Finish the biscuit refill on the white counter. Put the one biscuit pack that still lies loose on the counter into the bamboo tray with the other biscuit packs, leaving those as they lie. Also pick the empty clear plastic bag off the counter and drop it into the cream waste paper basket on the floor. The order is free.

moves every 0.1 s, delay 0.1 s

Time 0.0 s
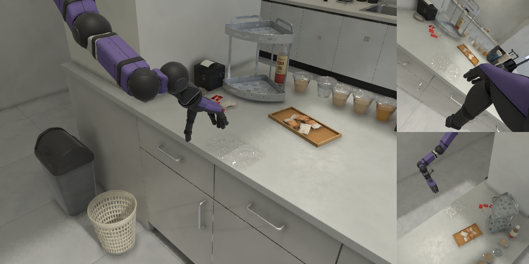C533 R502637466500600501572500569093t515490622i521603619m504605623r487605619l472601598e429568478

hold
B500497503
B500490511
B500480522
B500469533
B499459544
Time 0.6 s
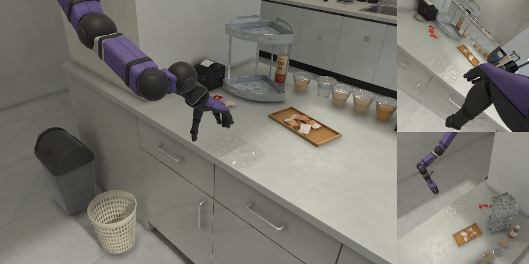C533 R508637468500600500569500572093t515490622i521603619m504605623r487605619l472601598e433568477

B497450554
B494442562
B491435568
B488431572
B485429575
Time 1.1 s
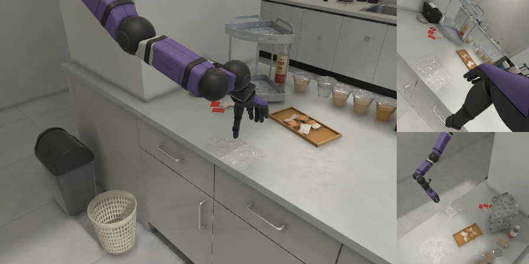C533 R538637474499600500553500585093t515490622i521603619m504605623r487605619l472601598e460568469

B481430576
B477432576
B474436573
B473441568
B473448562
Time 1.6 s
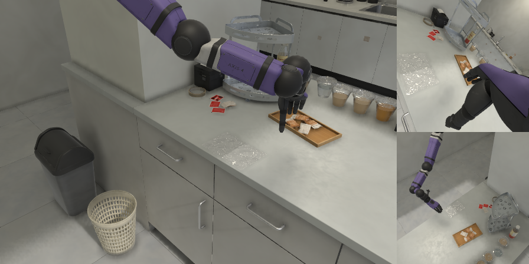C533 R568637483499600500530500596093t515490622i521603619m504605623r487605619l472601598e494568459

B474457554
B477466545
B482474534
B488483524
B493492512
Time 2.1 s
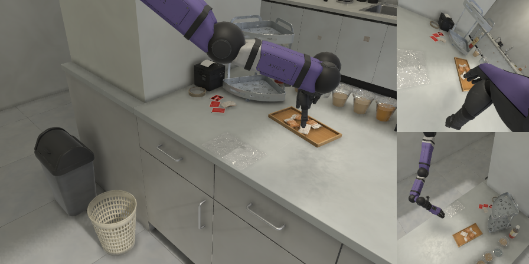C533 R581637490499600500514500599093t515490622i521603619m504605623r487605619l472601598e515568454

hold
hold
hold
hold
hold
R501498511500499500500t500506500i500495502m500494500r500494500l500496502
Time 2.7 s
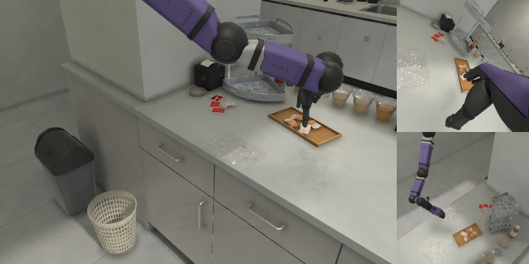C533 R581637491499600500512500599093t515490622i521603619m504605623r487605619l472601598e517568454

R501497523500497499500t500512500i500489503m500488500r500488500l500492504
R501494538499495499500t500511500i500489503m500488500r500489500
R499494546499494499500t500511500i500490502m500488500r500490500l500495503
R499491554499494498500t500508500m500495500r500495500l501496502
R496491556499493498500t500512500i500495501m500497500r500494500l501494502
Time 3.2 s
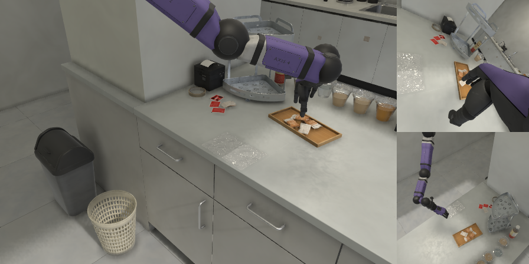C533 R582635504500600499507501600074t515503622i521591622m504591623r488592620l472594602e518567461

R493491557500493498500t500499500i500496500m500497500r500499500l500499500
R491491556500493499500t500499500m500496500r500496500l500497501
R488492556500493499500t500499500l500501500
R487491556500493498500t500507500i500495501m500498500l500497501
R484491555500494498500t501523497i500488500m500493499
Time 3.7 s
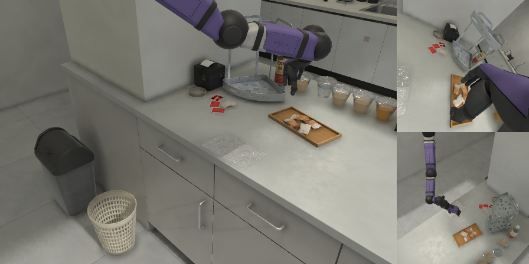C533 R578631532503600498495502600062t515508622i521585623m504586623r488586620l472589604e519566477

R482491553500494499500t500500499i500501500m500499500
R480491553501494499500t500493500m500502500l500498501
R478491553501493499500
R475491552501493498500l500499500
R474490550501493498500t500499500l500501500
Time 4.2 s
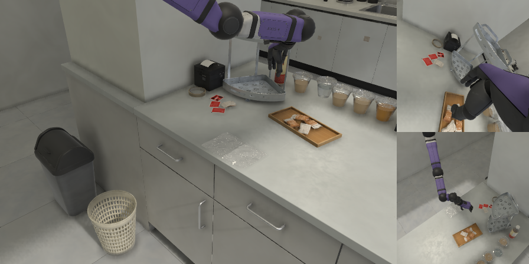C533 R569626559506600499483502599058t515511622i521584623m504585623r488585620l472586605e517564492

R471491548501494499500
R470491548501494499500
R468491548501494499500
R466491546501494499500
R465490544501494499500
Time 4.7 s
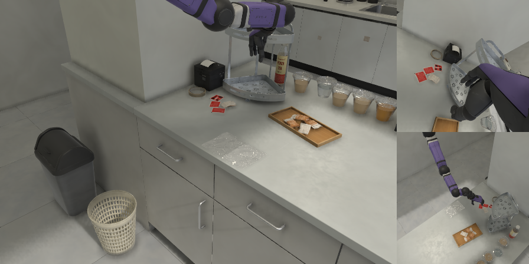C533 R554622583508600501472501596060t515510622i521585623m504585623r488585620l472587605e512563506

R463490542501494499500
R464491538501494499500
R468492533501495499500
R475494524501496500500
R483496517501498500500
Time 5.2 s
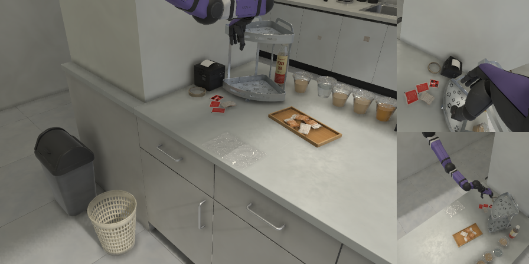C533 R537617603510599503463501593060t515510622i521585623m504585623r488585620l472587605e505561517

R492498508501499500500
R497499503
hold
hold
R500501500
R500503500
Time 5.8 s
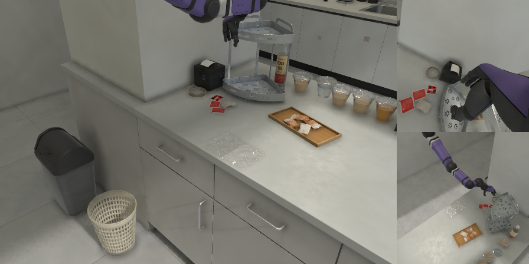C533 R532616608510599504461500592060t515510622i521585623m504585623r488585620l472587605e503561520

R500507500e500507500
R500513500e500513500
R500518499e500519500
R500522500e500521500
R500527500e499524500
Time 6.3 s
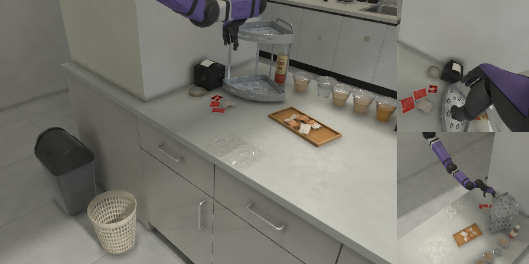C533 R532621608510599504461500592060t515510622i521585623m504585623r488585620l472587605e503565520

R499527500e499524500
R500523500e500522500
R500521500e500521500
R500520500e500520500
R500520500e500520500
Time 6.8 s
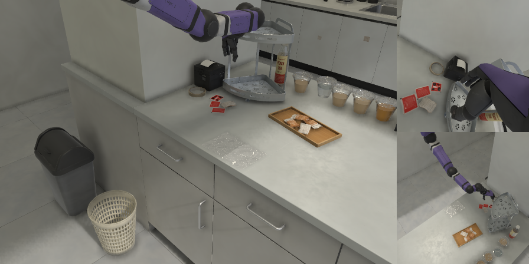C533 R532633608510599504461500592060t515510622i521585623m504585623r488585620l472587605e502576520

R500519500e501520500
R500521500e500521500
R500521500e500521500
R500521500e500521500
R500520500e501520500
